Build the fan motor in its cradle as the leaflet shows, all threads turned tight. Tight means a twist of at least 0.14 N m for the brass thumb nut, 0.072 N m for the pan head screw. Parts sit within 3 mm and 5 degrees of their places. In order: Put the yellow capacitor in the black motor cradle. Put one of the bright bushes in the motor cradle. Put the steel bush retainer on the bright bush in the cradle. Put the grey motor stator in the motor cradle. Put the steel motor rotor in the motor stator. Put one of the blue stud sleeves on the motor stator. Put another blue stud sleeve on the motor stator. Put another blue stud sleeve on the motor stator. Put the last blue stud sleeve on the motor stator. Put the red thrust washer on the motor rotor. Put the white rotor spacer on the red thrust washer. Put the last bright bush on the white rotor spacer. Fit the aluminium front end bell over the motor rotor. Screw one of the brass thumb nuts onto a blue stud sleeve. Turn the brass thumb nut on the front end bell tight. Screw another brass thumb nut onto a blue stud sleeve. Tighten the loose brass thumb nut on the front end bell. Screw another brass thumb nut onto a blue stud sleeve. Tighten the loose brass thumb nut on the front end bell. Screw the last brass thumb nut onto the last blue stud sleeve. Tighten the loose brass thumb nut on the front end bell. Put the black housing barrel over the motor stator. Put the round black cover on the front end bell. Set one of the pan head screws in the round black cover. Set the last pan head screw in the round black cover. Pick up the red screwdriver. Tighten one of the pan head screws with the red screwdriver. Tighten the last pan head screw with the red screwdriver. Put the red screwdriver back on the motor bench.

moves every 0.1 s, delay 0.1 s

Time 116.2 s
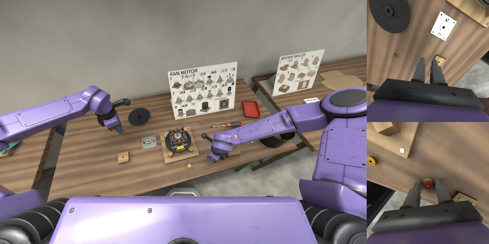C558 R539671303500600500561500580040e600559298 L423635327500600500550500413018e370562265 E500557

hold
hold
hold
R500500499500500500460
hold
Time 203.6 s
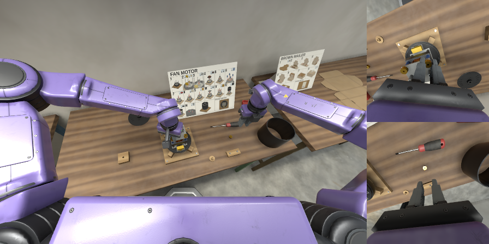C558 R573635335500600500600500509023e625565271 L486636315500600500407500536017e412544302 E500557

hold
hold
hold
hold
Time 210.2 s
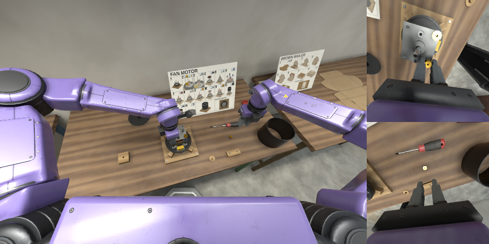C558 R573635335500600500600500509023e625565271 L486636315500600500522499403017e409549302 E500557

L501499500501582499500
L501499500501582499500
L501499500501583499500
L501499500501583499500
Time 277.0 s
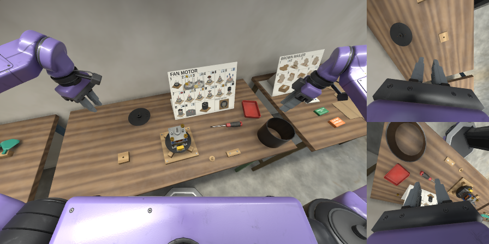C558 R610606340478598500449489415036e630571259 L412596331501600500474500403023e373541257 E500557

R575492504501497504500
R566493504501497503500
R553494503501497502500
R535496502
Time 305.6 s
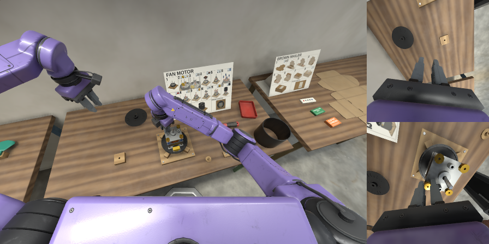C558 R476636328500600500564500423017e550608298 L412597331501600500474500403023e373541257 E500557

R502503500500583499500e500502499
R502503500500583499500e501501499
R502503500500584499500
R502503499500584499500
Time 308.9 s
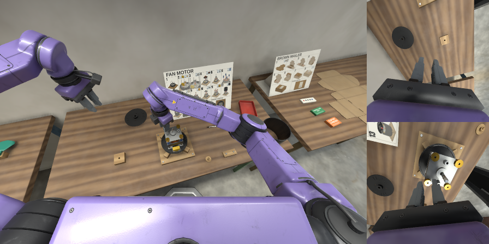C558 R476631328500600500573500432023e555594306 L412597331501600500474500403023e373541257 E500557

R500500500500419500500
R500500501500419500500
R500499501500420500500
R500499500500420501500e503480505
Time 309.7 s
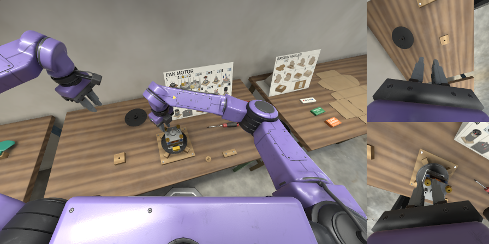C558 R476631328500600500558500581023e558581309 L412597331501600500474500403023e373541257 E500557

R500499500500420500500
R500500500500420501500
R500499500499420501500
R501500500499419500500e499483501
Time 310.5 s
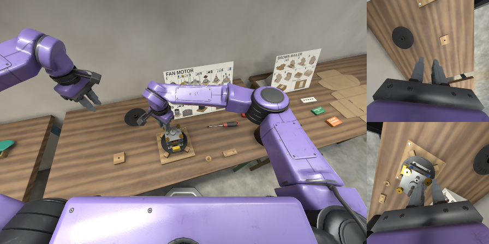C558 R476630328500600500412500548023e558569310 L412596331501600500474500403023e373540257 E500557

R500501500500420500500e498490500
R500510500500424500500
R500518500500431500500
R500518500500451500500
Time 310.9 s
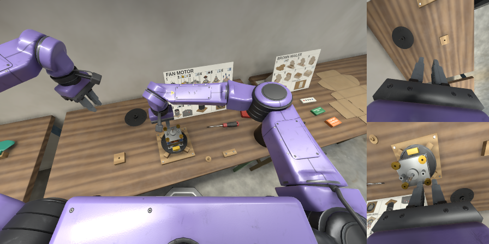C558 R476632328500600500406500466023e557566310 L412597331500600500474500403023e373541257 E500557

R500512500500471500500
hold
hold
R501500500
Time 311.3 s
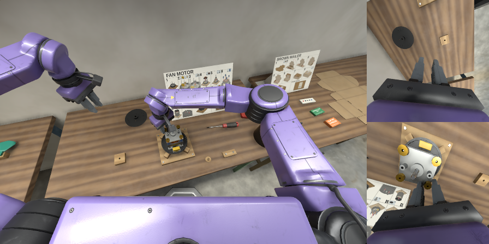C558 R476637328500600500428500430023e557568310 L412598331501600500474500403023e373541257 E500557

hold
R501500500500500500477
hold
hold
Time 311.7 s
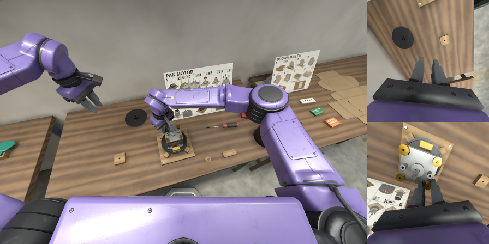C558 R476637328500600500429500429017e557568310 L412598331501600500474500403023e373541257 E500557

hold
R501500501500504500500
R501500501500525500500
R501500501500548500500
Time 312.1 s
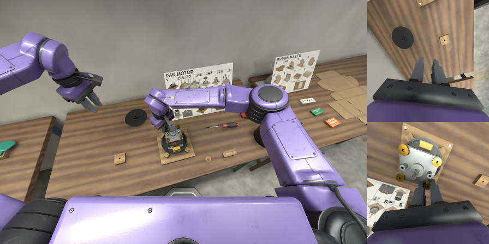C558 R476637328500600500428500431017e557568310 L412598331501600500474500403023e373541257 E500557

R501500501500568500500
R500500501500578500500
R500500500501582500500e503517499
R500500500501583500500
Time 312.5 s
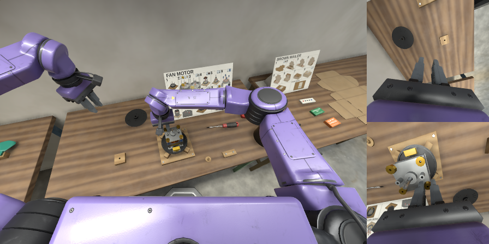C558 R476637329500600500400500491017e557570310 L412598331501600500474500403023e373541257 E500557

R500500500501583500500
R500500500501583500500
R500500501501583500500
R500500501501584500500e500519498
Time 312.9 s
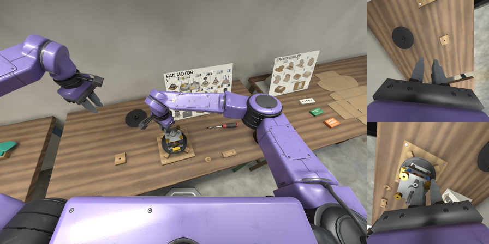C558 R476638328501600501429500570017e558576310 L412599331500600500474500403023e372541257 E500557

R500500501501584501500
R499500501501584501500
R499500501501584500500
R499500501501583500500e498523495
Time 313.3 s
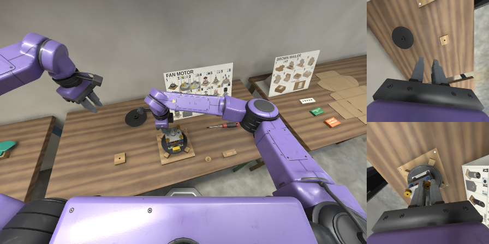C558 R477637328501600500509500600017e558581309 L412598331501600500474500403023e372541257 E500557

R499500502501583500500
R500500502501583500500
R500500502501584500500
R500500502501584500500
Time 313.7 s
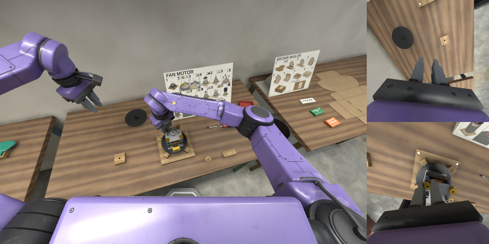C558 R476637328501600500582499557017e557587308 L412598331501600500474500403023e373541257 E500557

R500500502501584500500
R500500502501584500500e494524491
R500500502501584500500
R501500502501584500500
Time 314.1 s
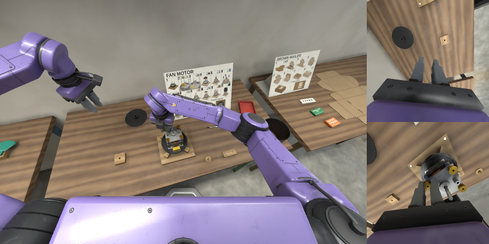C558 R476637328501600500596499473017e556594306 L412598331501600500474500403023e373541257 E500557

R501500502501583500500
R501500502501583499500
R501500501500584500500
R501500501500584500500e489522486
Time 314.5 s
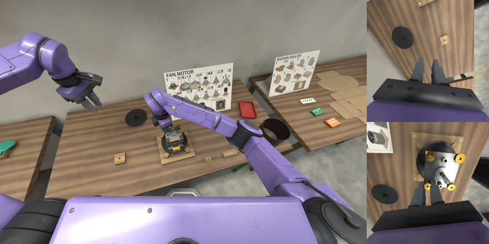C558 R476637328500600500541500409017e554601303 L412598331501600500474500403023e373541257 E500557

R501500501500584500500
R501500501500583500500
R501500501500583500500
R501500500500583500500
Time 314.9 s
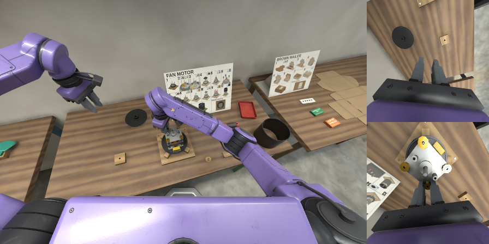C558 R476637328500600500456500410017e551607298 L412598331501600500474500403023e373541257 E500557

R501500500500582500500
R501501500500579500500e484519482
R501501500500560500500
hold
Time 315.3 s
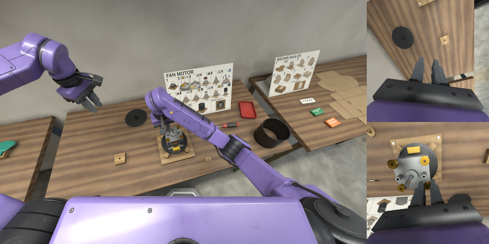C558 R476637328500600500403500474017e547613294 L412598331501600500474500403023e373541257 E500557

hold
hold
hold
hold
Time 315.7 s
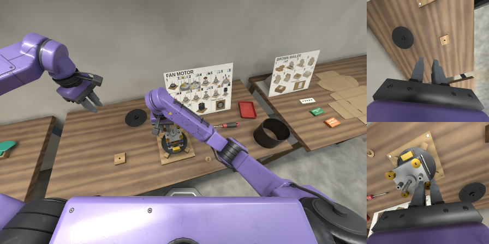C558 R476637329500600500400500496017e545615292 L412598331501600500474500403023e373541257 E500557

R501501500500500500510
R501501500500500500506
hold
hold
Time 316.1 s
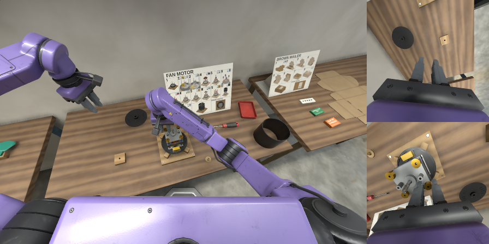C558 R476638329500600500400500497023e545615291 L412598331501600500474500403023e373541257 E500557

R500498500500497500500
R500490500500482500500
R500482500500463500500
R500482500500444500500
R500487500500431500500
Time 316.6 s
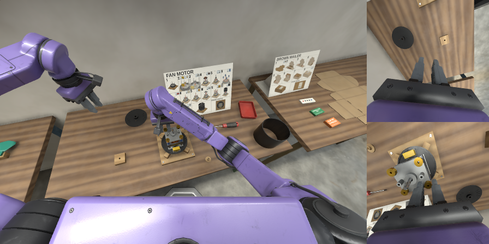C558 R476636329500600500402500483023e546613293 L412598331501600500474500403023e373541257 E500557

R500494499500425501500
R500497499499422501500
R500499499499421501500
R500500500500421500500
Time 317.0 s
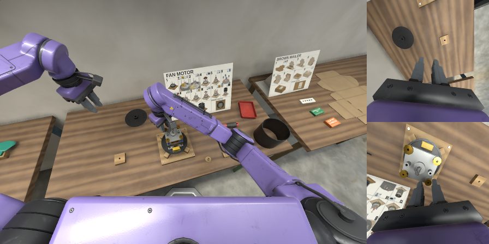C558 R476632328500600500439500420023e549607298 L412598331501600500474500403023e373541257 E500557

R500500500500421500500
R501500500500421501500
R501499500499420501500
R501499500499420501500
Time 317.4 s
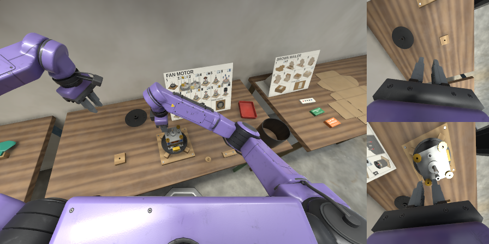C558 R476633328500600500519500402023e552601302 L412598331501600500474500403023e373541257 E500557

R500499500500420500500
R500500500500421500500
R500500500500421500500
R500500500499421501500
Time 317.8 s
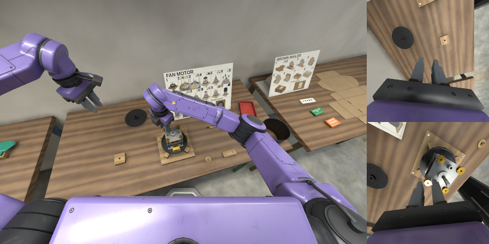C558 R476632328501600500586499449023e555595305 L412598331501600500474500403023e372541257 E500557

R500500500499421501500
R501500500499420501500
R501499500500420501500e505482505
R501499500500420501500
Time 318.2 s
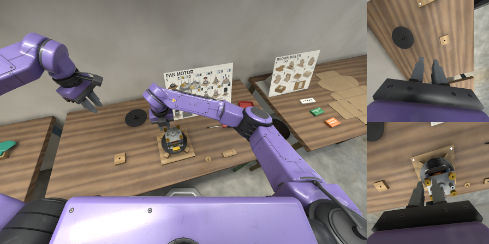C558 R476633328501600500596499529023e557587308 L412598331501600500474500403023e373541257 E500557

R500499500500421501500
R500500500500421500500
R500500499500421500500
R500499500500420500500
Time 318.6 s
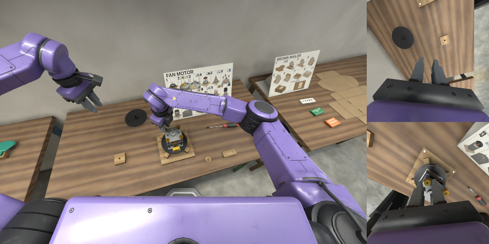C558 R476633328500600500542500591023e558582309 L412598331501600500474500403023e373541257 E500557

R500499499500420501500e503484502
R500499500500420501500
R500500500500420501500
R500500500500420500500
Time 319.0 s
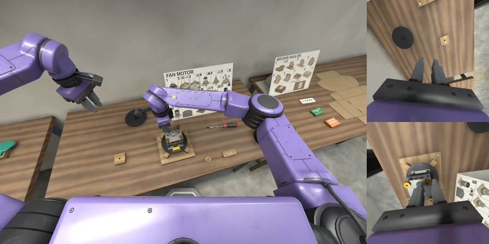C558 R476633328500600501461499592023e559576310 L412598331501600500474500403023e373541257 E500557

R500500500500421500500
R500500500500421500500e498484501
R500499500500421500500
R500500499500421500500
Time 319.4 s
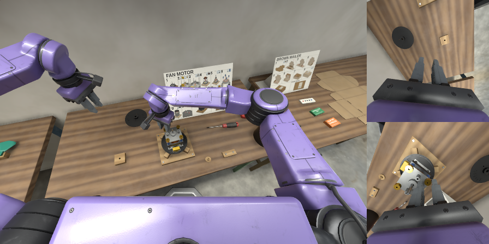C558 R476633328500600501405499532023e558570310 L412598331501600500474500403023e373541257 E500557

R501508499500424500500
R500517500500429500500e497500500
R500518500499448500500
R500513500500469500500
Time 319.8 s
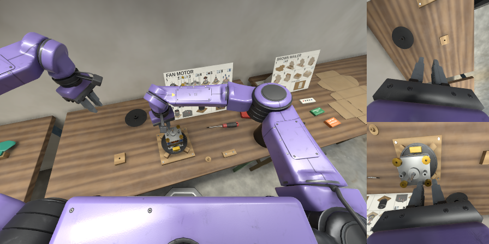C558 R476634328499600500411500454023e558567310 L412598331501600500474500403023e373541257 E500557

hold
hold
hold
hold
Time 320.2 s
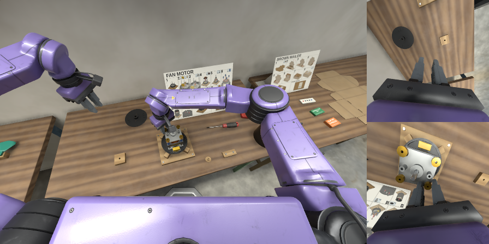C558 R476638328499600500427500432023e557568310 L412598331501600500474500403023e373541257 E500557

R500499500500500500477
hold
hold
hold
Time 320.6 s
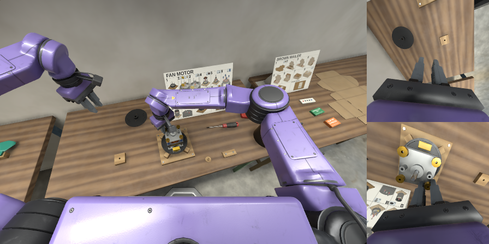C558 R476638328499600500427500432017e557568310 L412598331501600500474500403023e373541257 E500557

R500499500500503500500
R500500500500522500500
R500500500500546500500
R500500500499566500500
R500500500499577500500
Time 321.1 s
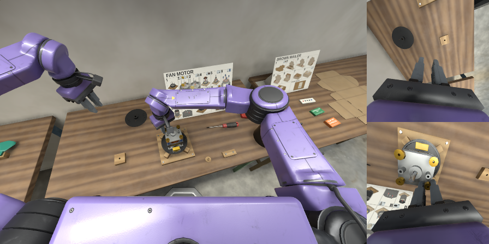C558 R476638328499600500416500445017e557569310 L412598331501600500474500403023e373541257 E500557

R500500500499581500500e504517499
R500500500500582500500
R501500500500583500500
R501500500500583500500
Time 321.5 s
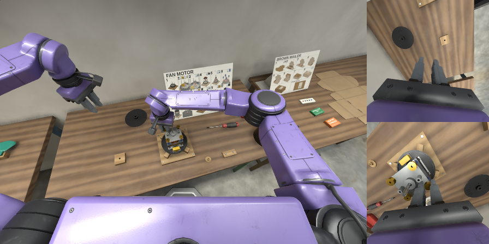C558 R476638328499600500403499524017e558573310 L412598331501600500474500403023e373541257 E500557

R501500500500584500500
R501500500500584500500e500520498
R501500500500584500500
R501500500500583500500
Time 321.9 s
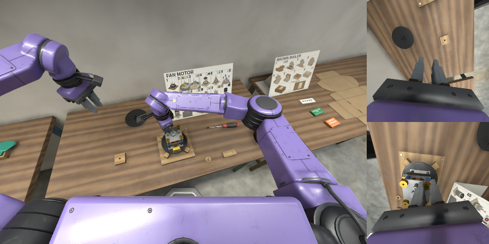C558 R476638328500600500456499590017e559578310 L412598331501600500474500403023e373541257 E500557

R501500500500583500500
R501500500500583500500e498523495
R501500500499583500500
R501500500499583500500
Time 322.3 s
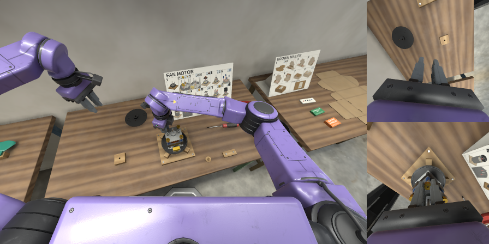C558 R476637328500600501541499591017e559584309 L412598331501600500474500403023e373541257 E500557

R501500500499583500500
R501500500500584500500
R501500500500584500500e496524491
R501500500500584500500
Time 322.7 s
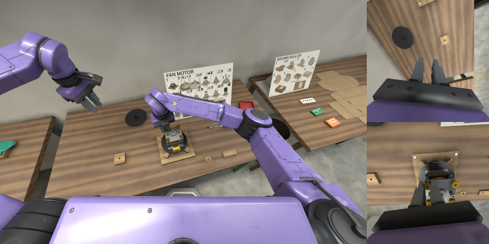C558 R476637328500600500596500528017e558591307 L412598331501600500474500403023e373541257 E500557

R501500500500583500500
R501500499499583500500
R501500499499583500500
R501500499499583500500
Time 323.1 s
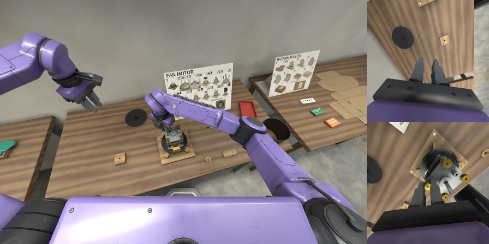C558 R477637328500600500583500444017e556598304 L412598331501600500474500403023e373541257 E500557

R501500499499583500500
R501500499499583499500e489522486
R501500499499583499500
R501500499499583500500
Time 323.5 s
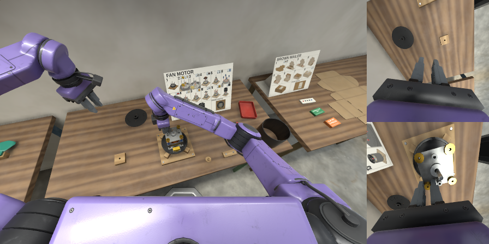C558 R477637328500600500510500400017e553604300 L412598331501600500474500403023e373541257 E500557

R501500499499583500500
R501500499500583500500
R501500499500582500500
R501500499500580500500e484519482
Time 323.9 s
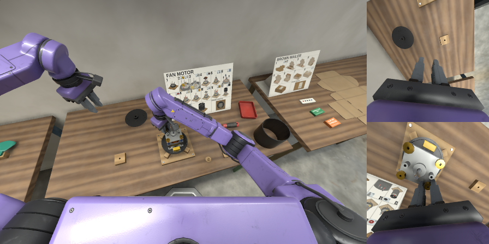C558 R477637328500600500430500429017e550610296 L412598331501600500474500403023e373541257 E500557

R501500499499562500500
hold
hold
R501500500500506501500
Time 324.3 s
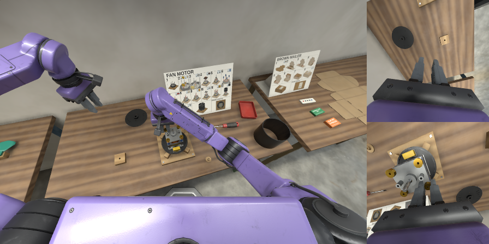C558 R477637328500600500400500492017e546615292 L412598331501600500474500403023e373541257 E500557

hold
hold
hold
R501500500500499500510
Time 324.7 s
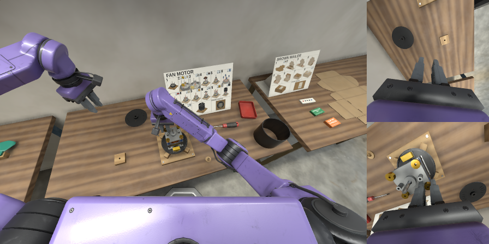C558 R476637328499600500400499498017e545615291 L412598331501600500474500403023e373541257 E500557

R501500499500499500506
R501500499500498500500
R500492499500484500500
R500484500500464500500
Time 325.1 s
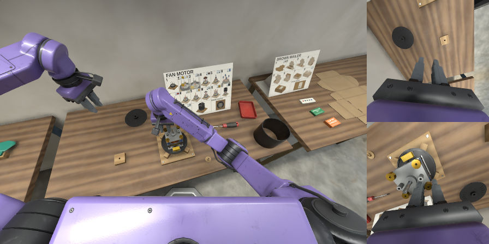C558 R476637328499600500400499498023e545615291 L412598331500600500474500403023e372541257 E500557

R500482501501444500500
R500487501501430501500
R501494500500423501500
R500497500500419501500
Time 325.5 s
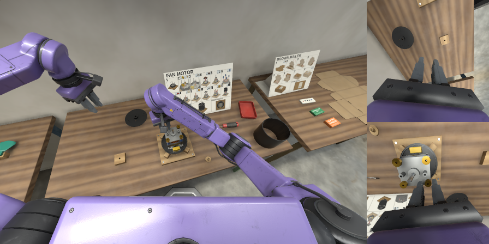C558 R476633328500600500412500453023e547610296 L412598331501600500474500403023e373541257 E500557

R500499500500418500500
R500499500500417500500
R500499500500417500500
R501500500500417501500
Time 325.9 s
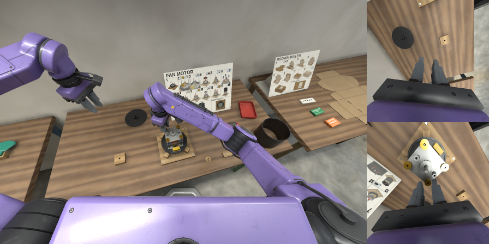C558 R476633328500600500478500403023e551605300 L412598331501600500474500403023e373541257 E500557

R501500500500418501500
R501500500500418501500
R500499500500418501500
R500499500500417500500
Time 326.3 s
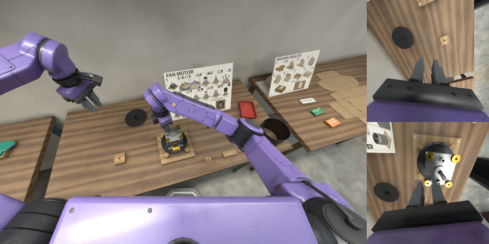C558 R476633328500600500560500420023e554598304 L412598331501600500474500403023e372541257 E500557

R500499500500417500500
R500500500500417500500
R500500500500417501500
R500500500500417501500e505480506
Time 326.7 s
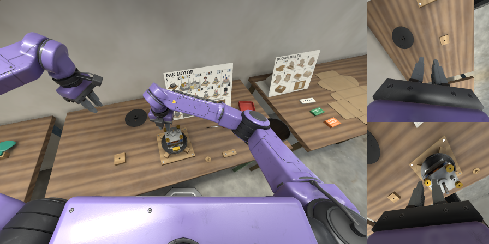C558 R476633328501600500600499495023e556591307 L412598331501600500474500403023e373541257 E500557

R500499500500417501500
R500499500500417501500
R500499500500417500500
R500500500500417500500e503481503
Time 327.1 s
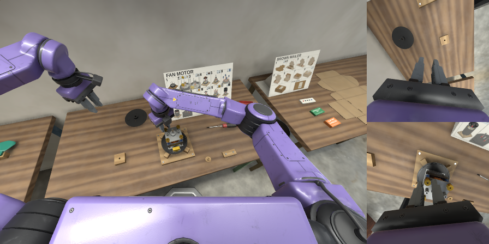C558 R476633328500600500568500574023e558584309 L412598331501600500474500403023e372541257 E500557

R500500500500418500500
R500500500500418501500
R500500500500417501500
R500499500500417501500
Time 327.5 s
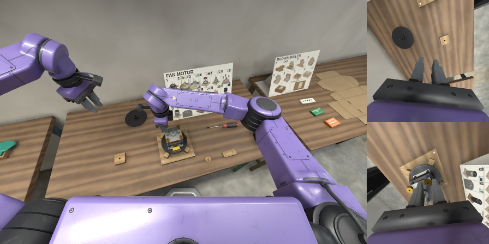C558 R476633328500600500487500599023e558578310 L412598331501600500474500403023e373541257 E500557

R500499500500417500500e501484501
R501499500500417500500
R500500500500417500500
R500501500500417500500
